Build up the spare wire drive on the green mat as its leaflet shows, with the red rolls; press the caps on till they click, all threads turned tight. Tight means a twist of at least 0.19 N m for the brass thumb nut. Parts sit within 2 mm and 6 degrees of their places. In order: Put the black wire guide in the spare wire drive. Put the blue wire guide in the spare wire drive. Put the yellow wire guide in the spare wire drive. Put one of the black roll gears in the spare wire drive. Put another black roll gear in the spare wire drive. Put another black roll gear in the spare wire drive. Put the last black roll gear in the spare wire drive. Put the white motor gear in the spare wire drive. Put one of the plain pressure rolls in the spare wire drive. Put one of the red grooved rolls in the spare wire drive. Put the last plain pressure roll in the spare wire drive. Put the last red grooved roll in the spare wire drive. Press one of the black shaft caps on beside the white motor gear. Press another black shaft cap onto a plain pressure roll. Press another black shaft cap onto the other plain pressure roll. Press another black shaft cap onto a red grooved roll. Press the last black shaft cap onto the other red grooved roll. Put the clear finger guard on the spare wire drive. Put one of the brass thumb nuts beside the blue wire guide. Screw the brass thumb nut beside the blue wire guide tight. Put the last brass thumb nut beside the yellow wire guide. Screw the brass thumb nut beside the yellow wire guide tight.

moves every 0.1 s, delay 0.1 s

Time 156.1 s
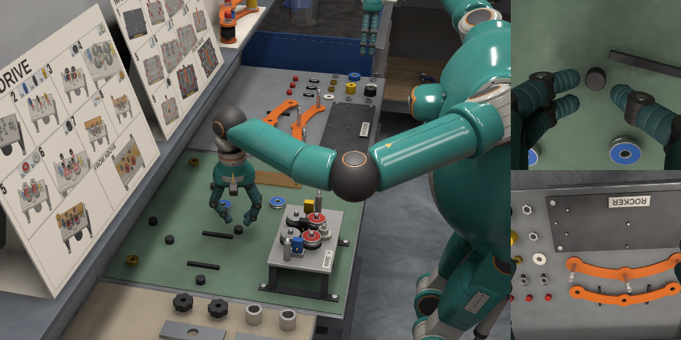C531 R579668699500600500477500403126t500425646i512574647m488574647e633633746 L492722565505600500400505505025t500521645i512479646m488479646e547666518

L499511501
L500514500
L500511500
L500508500
hold
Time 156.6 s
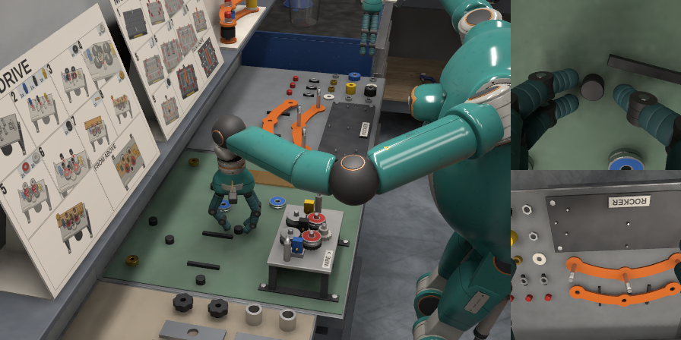C531 R579668699500600500477500403126t500425646i512574647m488574647e633633746 L491727566505600500400505505027t500523645i512478647m488479646e547668518

hold
hold
Lt500493500i500509500m500508500
Lt500489500i500511500m500511500
Lt500494500i500504500m500504500
Lt500495498i500505498m500504498
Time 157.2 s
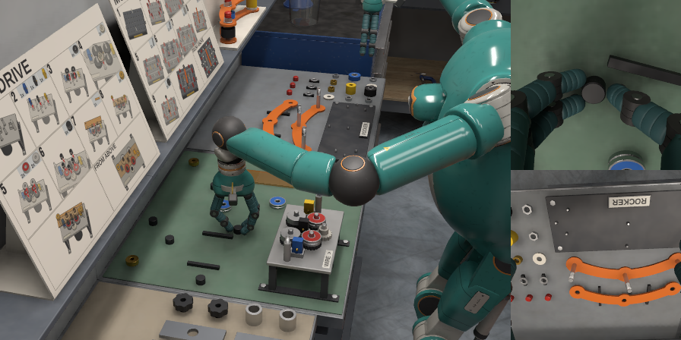C531 R579668699500600500477500403126t500425646i512574647m488574647e633633746 L491728566505600500400505505013t500516645i512485647m488485647e547669518

Lt500490496i500509496m500508497
Lt500485493i500514494m500513495
L500497500
L500491500t500485493i500513495
L504484497m500511496
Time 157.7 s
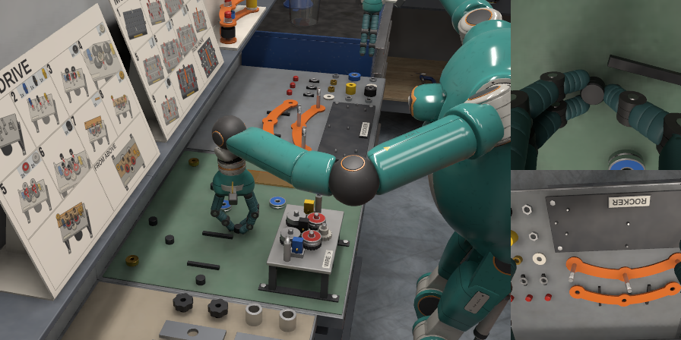C531 R579668699500600500477500403126t500425646i512574647m488574647e633633746 L491727565505600499400505505009t500514644i512487646m488488645e547668518

L510477493500498500500i500513495
L518470487500495500500t500485493m500512495
L526464481500493500500t500484493i500514495
L531462477500491500500
L534462475500489500500
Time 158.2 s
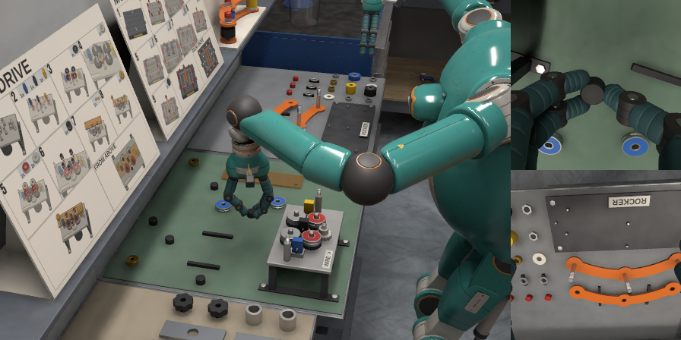C531 R579668699500600500477500403126t500425646i512574647m488574647e633633746 L501711559504600500400504497009t500514644i512487646m488488645e551662509

L538466473500489499500
L541472471500489499500
L543480470500489499500
L544489469500490499500
L540496472500491499500
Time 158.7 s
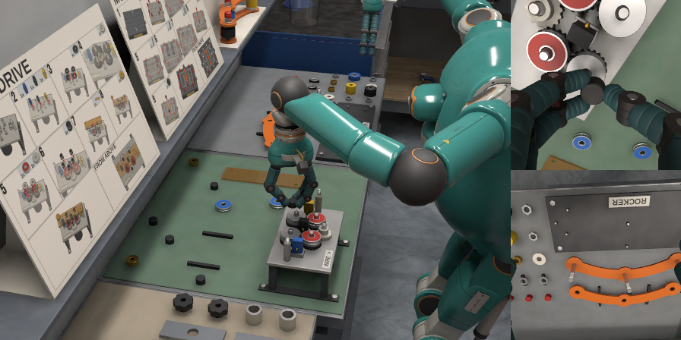C531 R579668699500600500477500403126t500425646i512574647m488574647e633633746 L522696543504600501403504476009t500513644i512487646m488488646e568649490

L532500477500494499500
L522504484500496499500
L513506491
L506506496
hold
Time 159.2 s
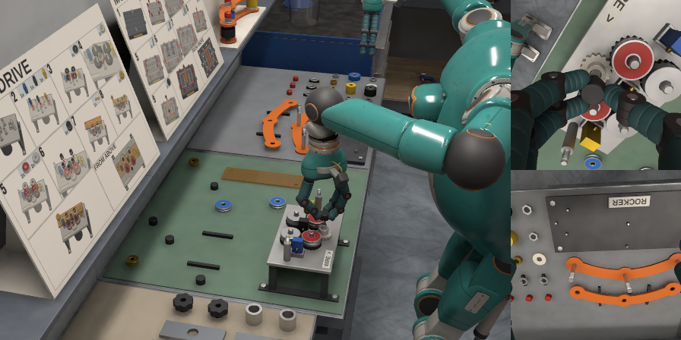C531 R579668699500600500477500403126t500425646i512574647m488574647e633633746 L536698534504600501406505468009t500513644i512487646m488488645e586635480

hold
L500500500
hold
L499501500500500499500
L498503499499500498500
L498505499499500497500
L499505500
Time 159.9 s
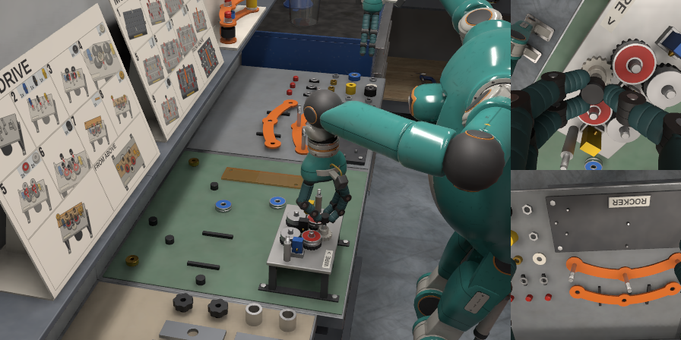C531 R579668699500600500477500403126t500425646i512574647m488574647e633633746 L536699534506600501406506468009t500514644i512487646m488488645e586636480

L500505500
L501505500
L501505500
L500504500
L499503500
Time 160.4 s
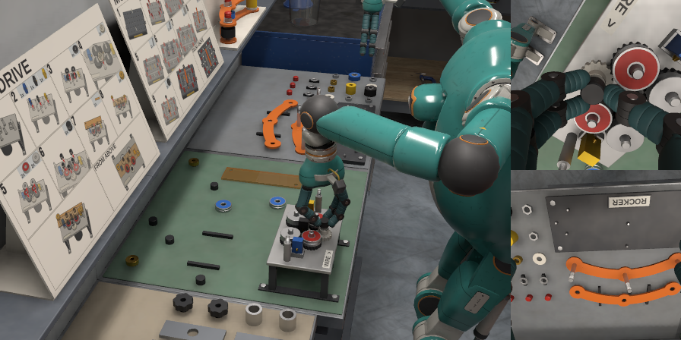C531 R579668699500600500477500403126t500425646i512574647m488574647e633633746 L536701534508600501406508468009t500514644i512487646m488488645e584638481

hold
hold
hold
L500502500
L500504500
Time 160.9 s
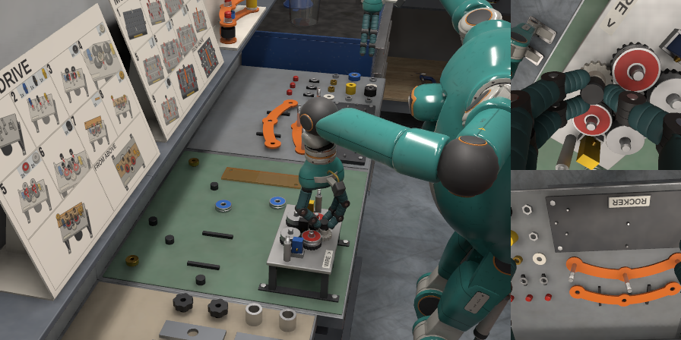C531 R579668699500600500477500403126t500425646i512574647m488574647e633633746 L536702534508600501406508468009t500513644i512487646m488488645e584638481

L500505499
L500507499
L500508500
L500510500i500515494m500511496
L500510499
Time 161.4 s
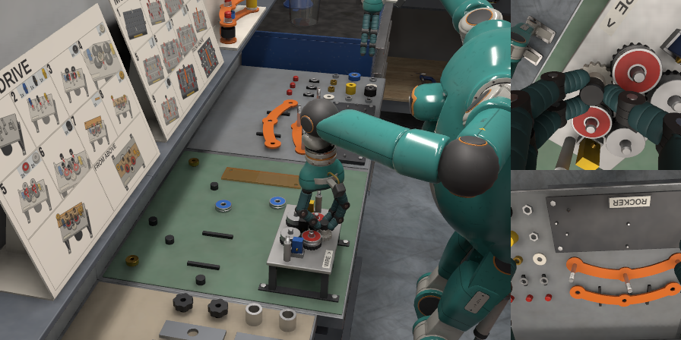C531 R579668699500600500477500403126t500425646i512574647m488574647e633633746 L536703534507600501406507468008t500513644i512487646m488488645e584639481

L500500499
Li500514494m500512495
L500501500
hold
hold
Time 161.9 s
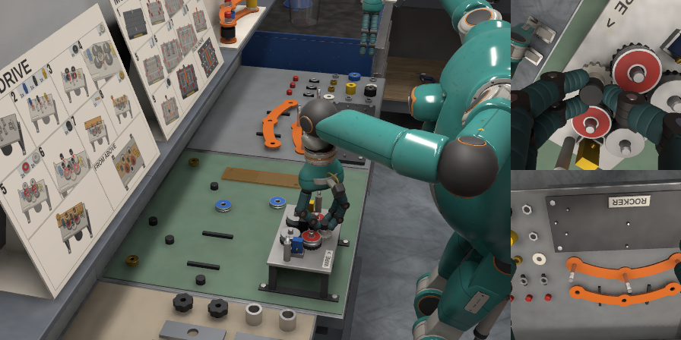C531 R579668699500600500477500403126t500425646i512574647m488574647e632633746 L535703534508600501406508468009t500513644i512487647m488487646e584639481

hold
Lt500491496i500509497m500508497
Lt500498500i500502500m500501500
Lt500501500i500499500m500499500
Lt500502500i500498500m500498500
Lt500502500i500498500m500498500
Lt500502500
Li500499499
Lt500503500
L500498499m500499500
L500491499t500503501
L497485501
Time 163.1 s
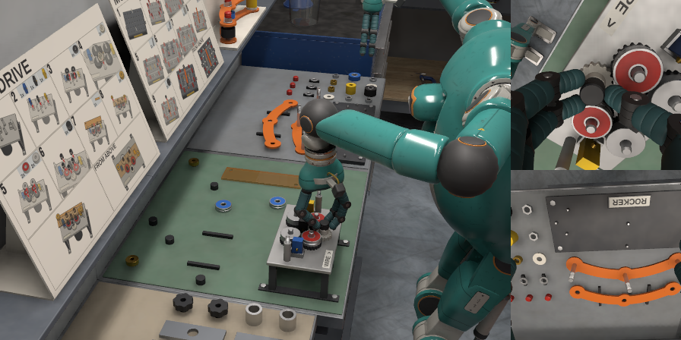C531 R579668699500600500477500403126t500425646i512574647m488574647e633633746 L536703534508600501406508468015t500516643i512483646m488484646e584639481

L491483505499503500500t500499500
L482485511497508499500t500500501i500499501
L468491518496515497500t500501501m500499500
L457498525494521496500t500502501i500499500e445525537
L450503531491527497500m500498501e444507548
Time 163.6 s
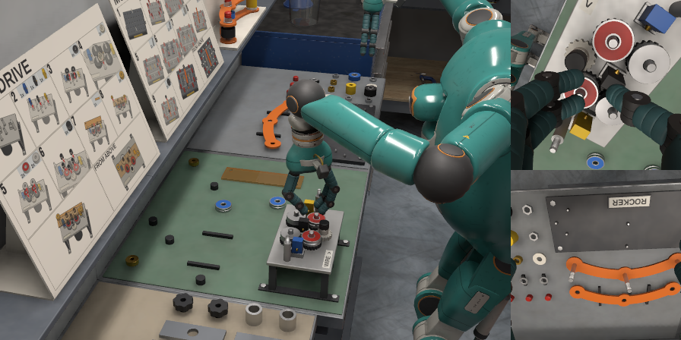C531 R579668699500600500477500403126t500425646i512574647m488574647e633633746 L527695538509599496403508479017t500517645i512482647m488484646e573646486

L448505533489532499500e450493554
L450510532488535500500e459486554
L452514529487536501500t500501500e468483551
L455518526487535503500e475492545
L456519524488535505500e482502538
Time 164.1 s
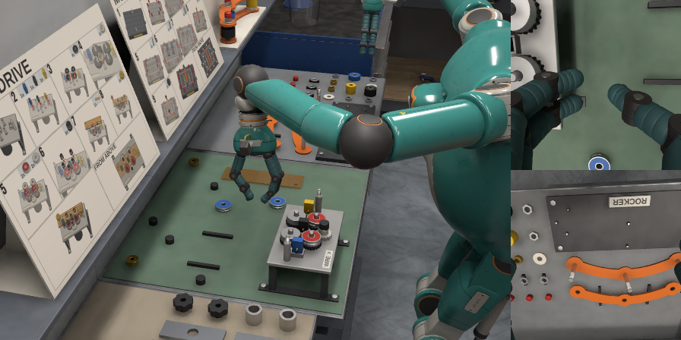C531 R579668699500600500477500403126t500425646i512574647m488574647e632633746 L500699554503596471408514536020t500519645i512482646m488482647e548644514

L457521522489536506500
L456521520490536508500
L453522518491536509500
L450522516492535510500
L446523514494535511500
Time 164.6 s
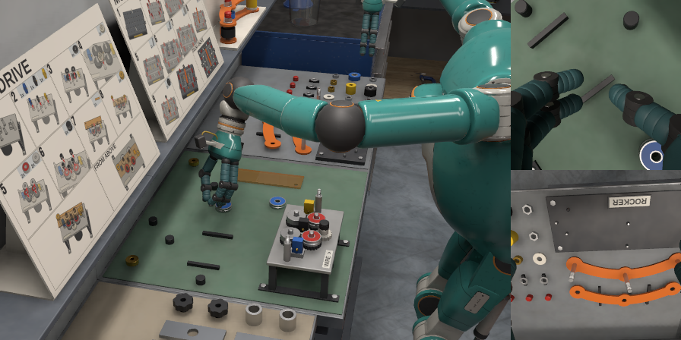C531 R579668699500600500477500403126t500425646i512574647m488574647e633633746 L475709566469586460447519583020t500519645i512482646m488482647e540647531

L445522512496532511500
L450520509497526509500
L459516507498520507500
L471512505499513505500
L483507503500506503500
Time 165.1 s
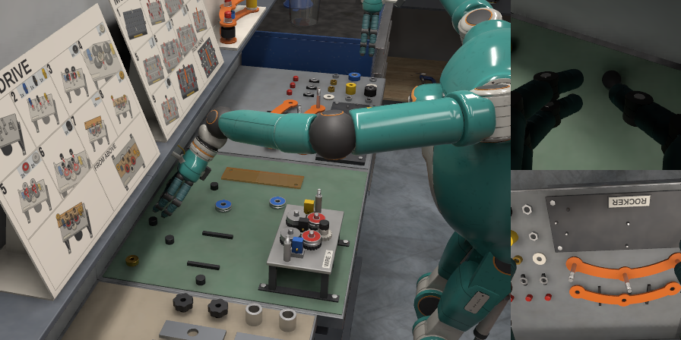C531 R579668699500600500477500403126t500425646i512574647m488574647e633633746 L447719573439576478492522597020t500519645i512482646m488482647e539656539

L493504500
L499502499501501501500
hold
hold
Lt500505500i500495500m500495499
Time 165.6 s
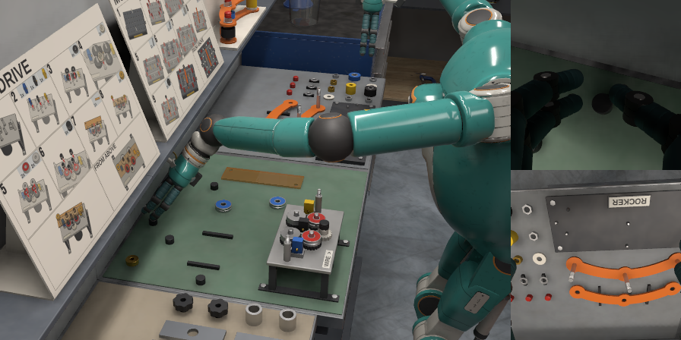C531 R579668699500600500477500403126t500425646i512574647m488574647e633633746 L443721574436574482497521598020t500519645i512482646m488482647e538658541

hold
Lm500496500
hold
L500501500
L500503501
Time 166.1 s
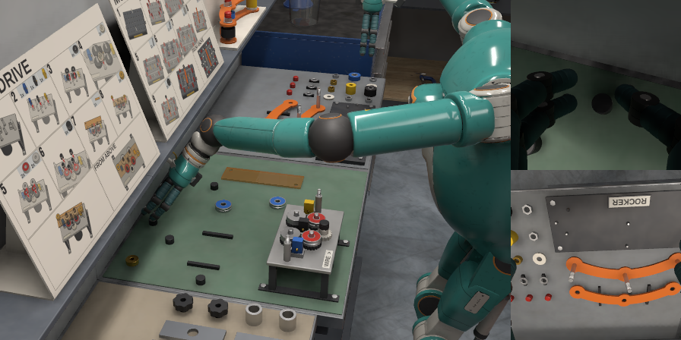C531 R579668699500600500477500403126t500425646i512574647m488574647e633633746 L443721574435574482497521598030t500524645i512477646m488477647e538658541

L500507501
L500512501
L500513500
L500510500
L500506500
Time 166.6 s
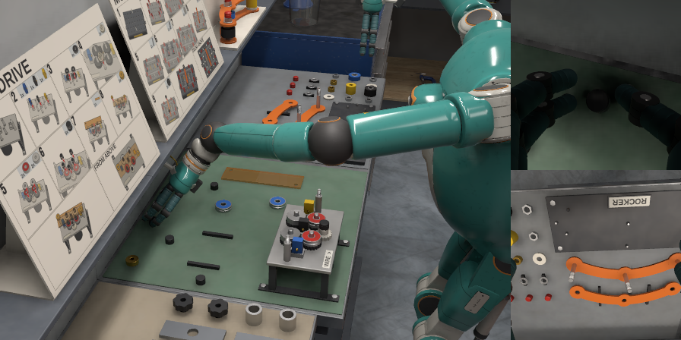C531 R579668699500600500477500403126t500425646i512574647m488574647e633633746 L443726574436574482497521598030t500524645i512477646m488477647e539661542

L500503500
Lt500500501
hold
Lt500501501
Lt500495500i500506500m500507500
Lt500489500i500511500m500512500
Lt500492500i500508500m500508500
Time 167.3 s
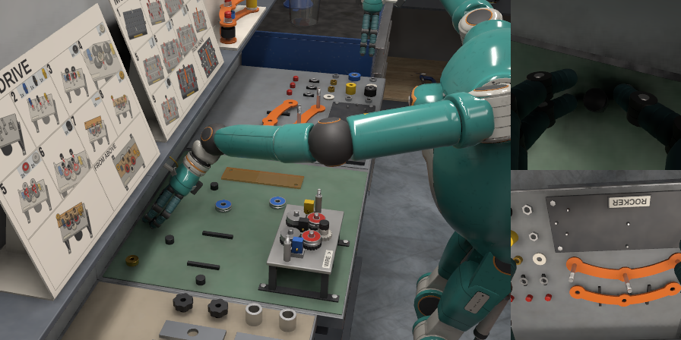C531 R579668699500600500477500403126t500425646i512574647m488574647e633633746 L443727575435574482497521598027t500523645i512478646m488478647e539661542

Lt500496499i500502499m500503499
Lt500494497i500503498m500505498
Lt500490496i500506498m500508497
L501499500i500506498
L501493500m500509497
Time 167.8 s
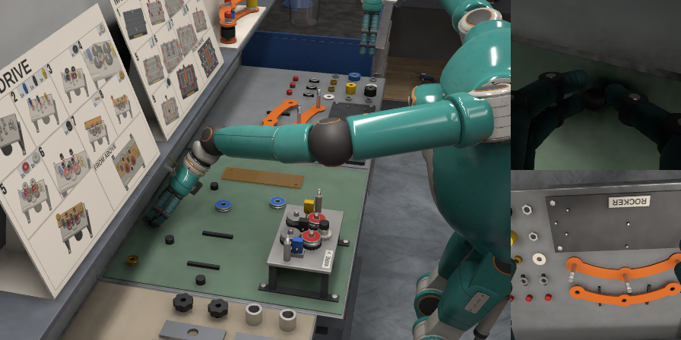C531 R579668699500600500477500403126t500425646i512574647m488574647e632633746 L443727574435574482497521598012t500515645i512487645m488485646e539662542

L504487499500499500500t500493498i500502500
L513483497500498500500t500497499i500498501m500507498
L525483493500496500500t500499499i500497501m500506498
L536483488500494500500t500498499m500507498
L544483483500492500500t500496499i500499501
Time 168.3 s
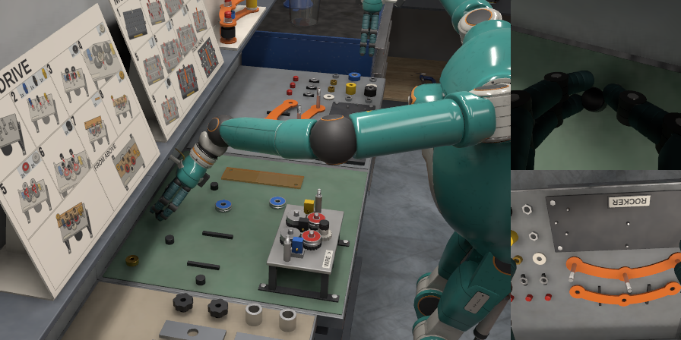C531 R579668699500600500477500403126t500425646i512574647m488574647e633633746 L449721573436574480494521598011t500515645i512490645m488484647e539656535

L548483478500490500500t500494498i500501500m500507498
L549483474499488499500t500492497i500502499m500508497
L548483471499487499500t500492497i500503499m500509497e514482471
L547483470500487499500t500491497i500503499m500510496e515482472
L547484469500486499500t500492497e517484473
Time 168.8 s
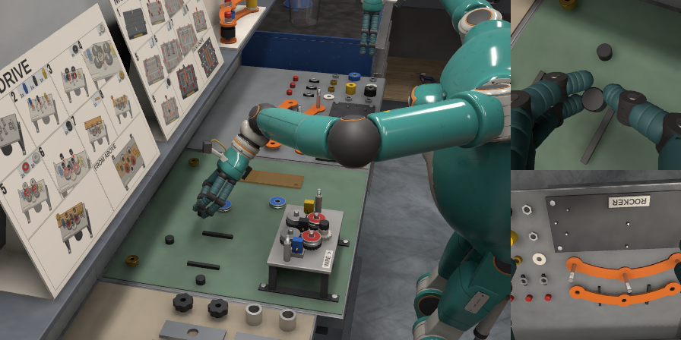C531 R579668699500600500477500403126t500425646i512574647m488574647e633633746 L475711560441574468475521595010t500514645i512490644m488484647e546647516

L547484469500486499500t500492497i500502499m500512496
R500500500 L546482469500487500500
L547485468499487499500
L546485468499488499500
L542486471500490499500
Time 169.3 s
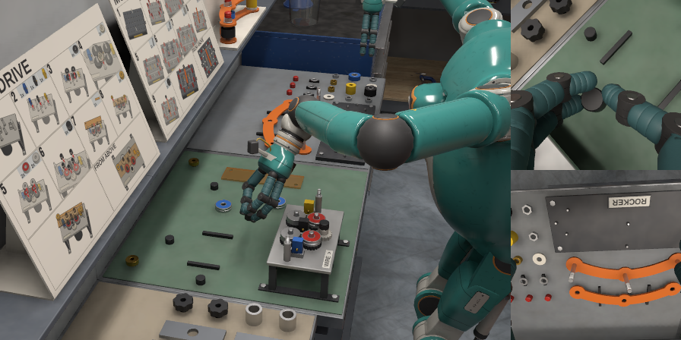C531 R579668699500600500477500403126t500425646i512574647m488574647e633633746 L501702543450574455454521586008t500513645i512493643m488484647e557639501

L535489476500493499500
L527493481499495499500
L517499488499496500500t500494498i500499501m500512496
L509503494t500497499i500497502m500509497
L503503497500499499500t500498500i500496502m500508498
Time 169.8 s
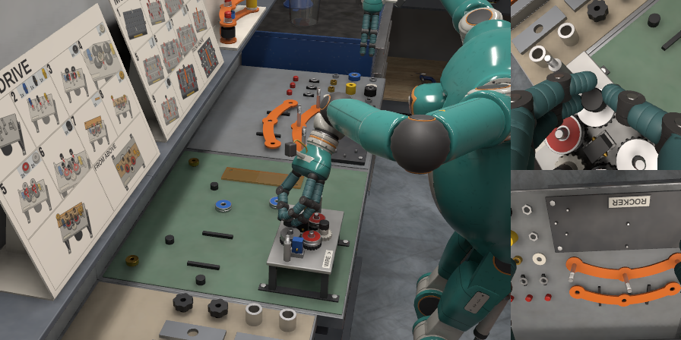C531 R579668699500600500477500403126t500425646i512574647m488574647e633632746 L518697531456574449443521580008t500513645i512493644m488484647e568635492

L501501499
Lt500497499m500507498
Lt500496498
L499500501500500499500
L499501502499500497500
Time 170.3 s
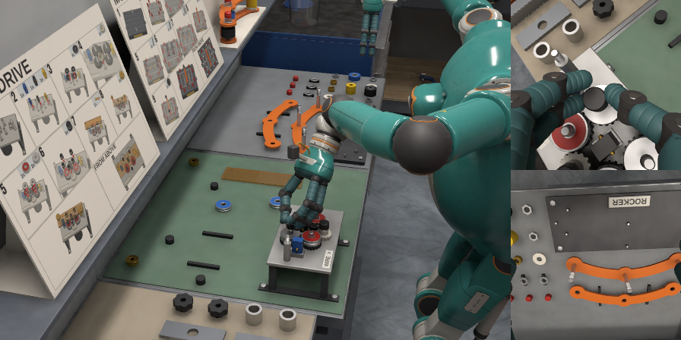C531 R579668699500600500477500403126t500425646i512574647m488574647e633632746 L519698530457574449443522579011t500515646i512489645m488485647e568635491

L499503502498500496500
L499504501
L500504500
L500504500
L500505500
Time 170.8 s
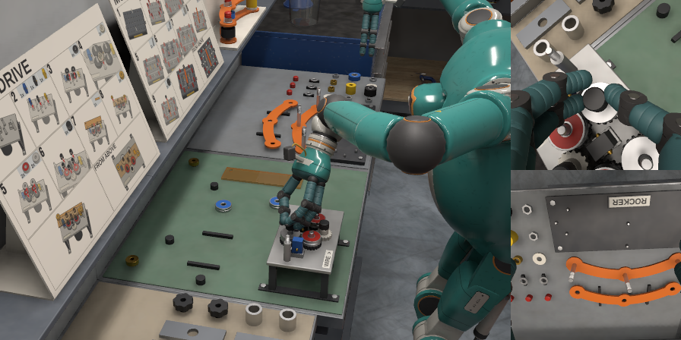C531 R579668699500600500477500403126t500425646i512574647m488574647e633632746 L519699530460575447444525579011t500515645i512489645m488485647e566636493

L500505500
L500503500
hold
L500501501
hold
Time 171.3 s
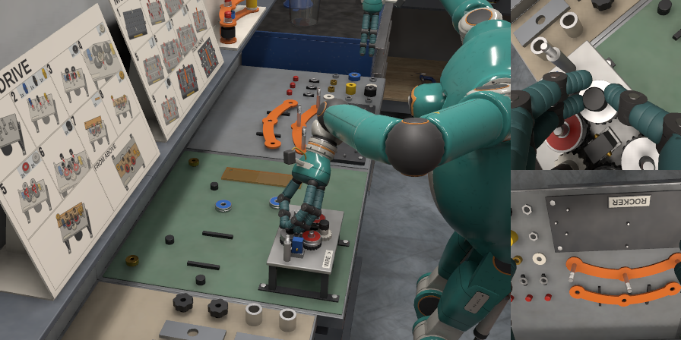C531 R579668699500600500477500403126t500425646i512574647m488574647e633632746 L519701530460575447444525579011t500515645i512489645m488485647e566637493

L500500500
Lt500498500m500504499
Lt500499500m500501500
Lt500501500i500499500m500499500
Lt500503500i500497500m500497500
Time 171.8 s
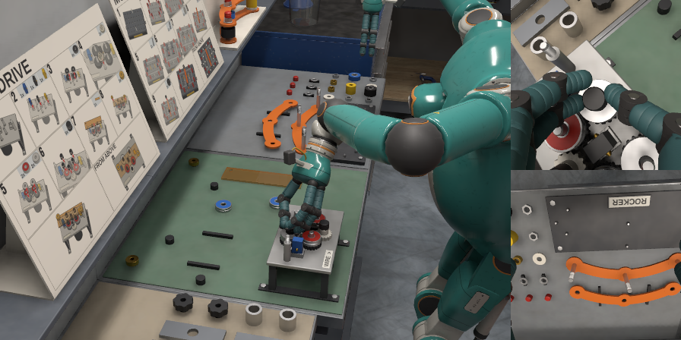C531 R579668699500600500477500403126t500425646i512574647m488574647e633632746 L519701531460575447444525579012t500515646i512489645m488484647e566637493

Lt500504499i500495500m500496499
Lt500505499i500493500m500495499
Lt500504500i500494501m500497500
Li500495501
L500499500
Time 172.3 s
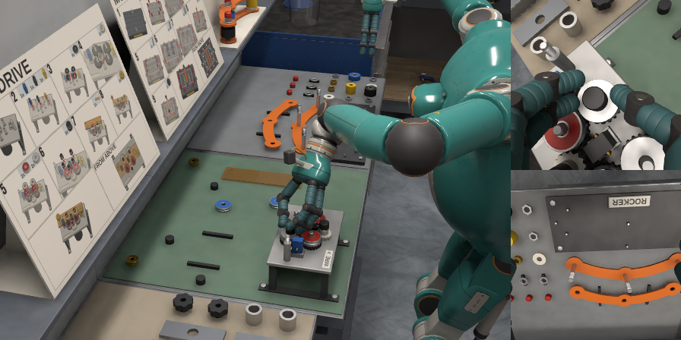C531 R579668699500600500477500403126t500425646i512574647m488574647e633632746 L519701531460575447444525579023t500521645i512483646m488479647e566637493

L500495500
L500491500501500501500m500501499
L499487502503501502500i500499500
L497488504505502502500
L494493507506503503500e506491498
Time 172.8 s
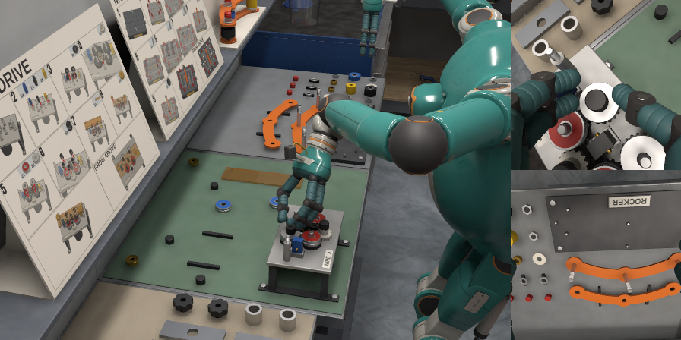C531 R579668699500600500477500403126t500425646i512574647m488574647e633632746 L519698531459576449444523580025t500522645i512480646m488479646e568635492

L492498508506502504500e504495497
L494502506504501502500
L498504502
hold
L500501500
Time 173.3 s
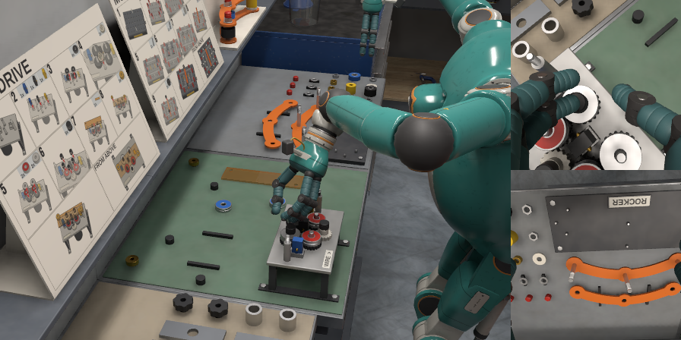C531 R579668699500600500477500403126t500425646i512574647m488574647e633633746 L516697534454578457446514583025t500522645i512479646m488479646e569633491

hold
hold
L500501500
L500503500
L500504500
L500505500
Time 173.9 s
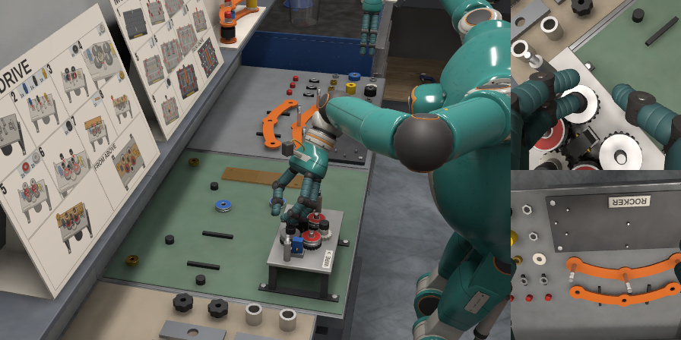C531 R579668699500600500477500403126t500425646i512574647m488574647e633633746 L516698534455578457446514583025t500522645i512479646m488479646e569634491

L500505501
L500507500m500500501
L500509500m500500501
L500510500
L500500500
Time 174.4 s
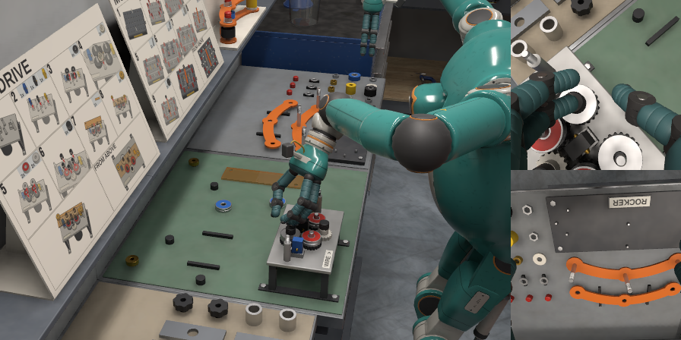C531 R579668699500600500477500403126t500425646i512574647m488574647e633633746 L516698534454577456446515583026t500522645i512479646m488478646e568634492

L500500499
L500501499501500501500m500501501
Lm500501501
Lm500501501
hold
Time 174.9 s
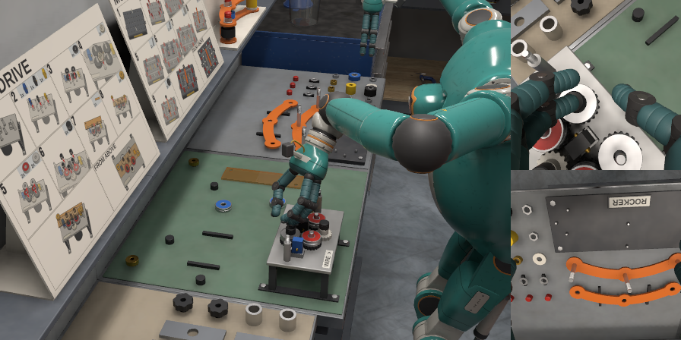C531 R579668699500600500477500403126t500425646i512574647m488574647e633633746 L516698534454577456446514583026t500522645i512479646m488479647e568634492

L499500500t500502500i500498500m500499501
L497497501501501500500m500498500
L490496503501502500500t500502500m500498500
L482501506501503499500
L472508510501505498500
L461515514501507497500
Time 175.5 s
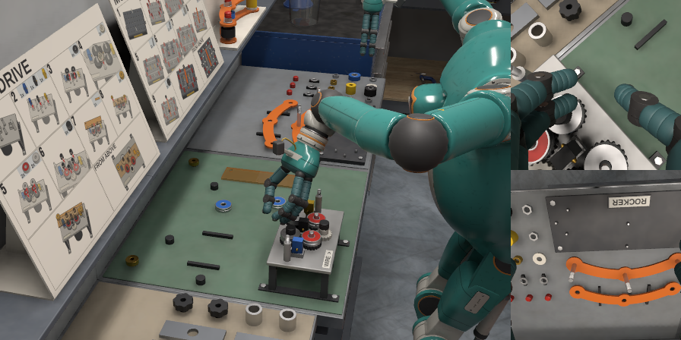C531 R579668699500600500477500403126t500425646i512574647m488574647e633633746 L510698536454579459449514585030t500524645i512477646m488477647e567635493

L454519516502510496500
L451521517502512496500
L450522517502513495500e480511521
L449523518502514495500
L449522518502514495500
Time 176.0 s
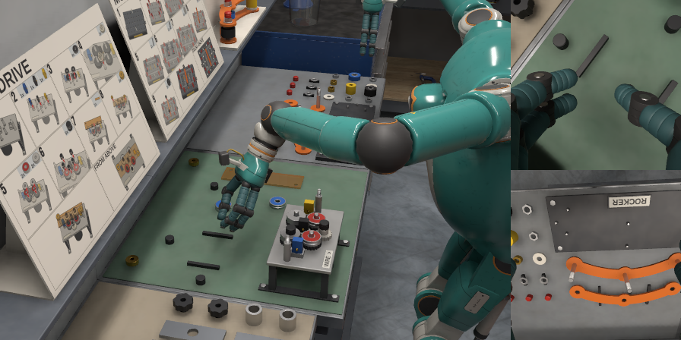C531 R579668699500600500477500403126t500425646i512574647m488574647e633632746 L484709546454584471468515594030t500524645i512477646m488477647e556641503

L449523518502514495500
L452520517501512496500
L458518514501509497500
L467513511501507498500
L478508507
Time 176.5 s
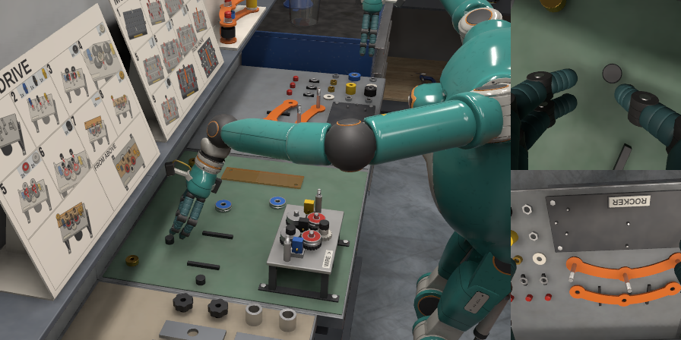C531 R579668699500600500477500403126t500425646i512574647m488574647e633632746 L458720555456588482490515598030t500524645i512477646m488477647e544651520

L488503504500502500500
L495501501
hold
hold
hold
hold
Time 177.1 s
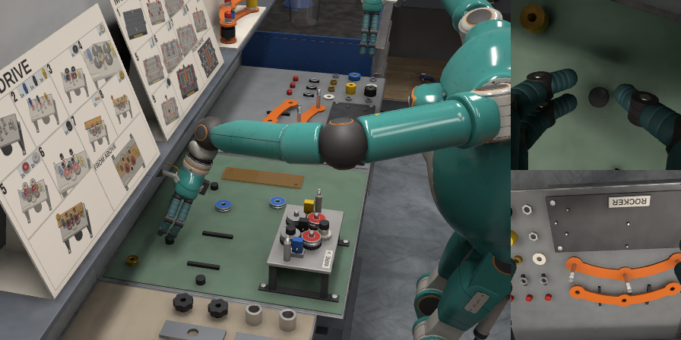C531 R579668699500600500477500403126t500425646i512574647m488574647e633632746 L454721556456588483493515599030t500524645i512477646m488477647e542654527

L500503500
L500506500
L500510500
L500512500
L500511501
L500507501
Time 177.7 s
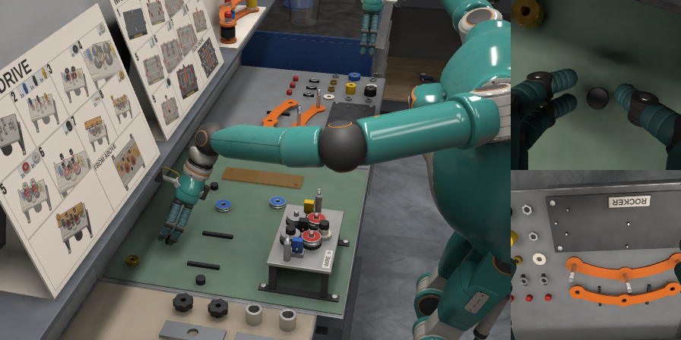C531 R579668699500600500477500403126t500425646i512574647m488574647e633632746 L454725556456588483493515599030t500524645i512477646m488477647e542656527

L500504500
hold
hold
Lt500496500i500504500m500506499
Lt500489500i500511500m500512499
Lt500491500i500508500m500509499
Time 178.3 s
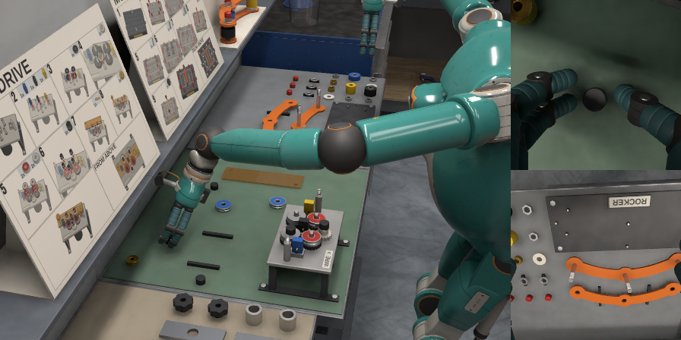C531 R579668699500600500477500403126t500425646i512574647m488574647e633632746 L454727556456588484493515599028t500523645i512478646m488478647e542657528

Lt500496499i500502499m500503499
Lt500494497i500504498m500506498
Lt500490496i500506498m500509497
L500499499i500506498
L500495500
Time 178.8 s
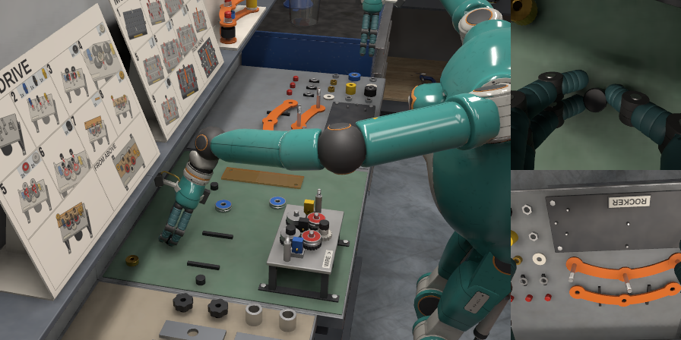C531 R579668699500600500477500403126t500425646i512574647m488574647e633633746 L454727556456588483493515599012t500515644i512487645m488485646e542657528

L502489500t500494498i500501500
L509485498500499500500t500498500i500498501m500507498
L519483496500497500500t500499500i500497502
L532483493500496500500m500506498
L542483491500495500500t500497499i500499500
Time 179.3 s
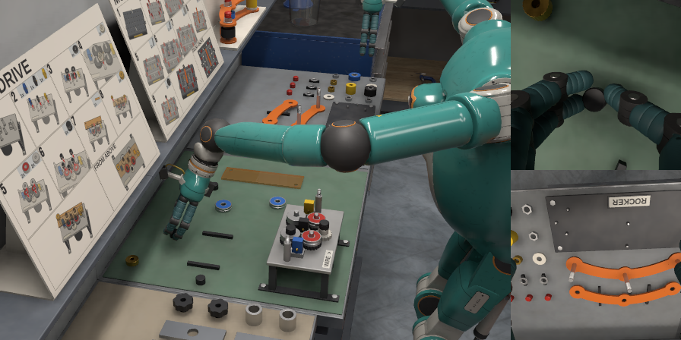C531 R579668699500600500477500403126t500425646i512574647m488574647e633632746 L458721555457588482491515598011t500515645i512489645m488485647e543653523

L548482489500493500500t500496498m500506498
L551481490500492500500t500494498i500502499m500507498e519479470
L553480491500491500500m500508497
L554480492500490499500t500493497i500503499m500509497
L552479494500490499500t500492497i500503499m500510496
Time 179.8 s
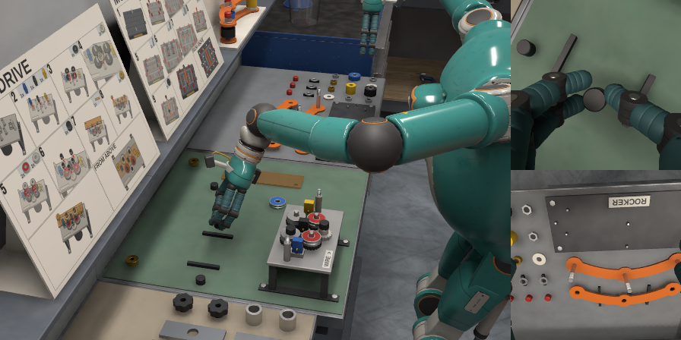C531 R579668699500600500477500403126t500425646i512574647m488574647e633633746 L485711550458588477478515596011t500515645i512489645m488485647e554642505

L552478494500491499500
L551479494500492499500i500502499m500512496
L548480495500493499500
L540485496500494499500
L531490497499496499500e510490493
